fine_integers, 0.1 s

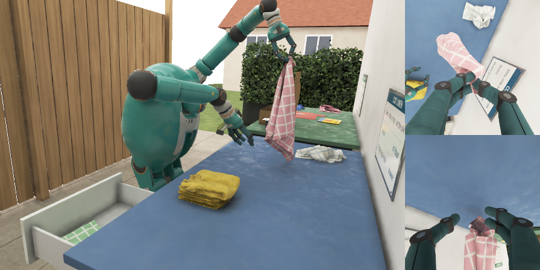R 457 -115 981, 38 48 -79, -85 52 -9, 45, tips 0 -32 145, 12 30 147, -12 30 147. L 551 71 1317, 45 1 -90, 84 34 42, 0, tips 0 7 145, 12 -2 147, -12 -4 144. Base. Camera 780 -1163 1290, -43 86 -26, 89 46 4
45667,-11464,98111,-12616,21678,3142,4473,0,-3163,14543,1152,3013,14678,-1151,3026,14662,55055,7098,131691,15753,22476,3818,0,0,699,14533,1151,-215,14720,-1152,-410,14370,0,0,0

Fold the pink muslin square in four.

46056,-11081,98848,-11805,21533,3416,4492,0,-3212,14537,1151,3025,14671,-1152,3086,14653,55297,6834,131790,14020,23460,3444,0,0,-1702,13089,1152,1865,13554,-1152,662,13869,-18,-4,0
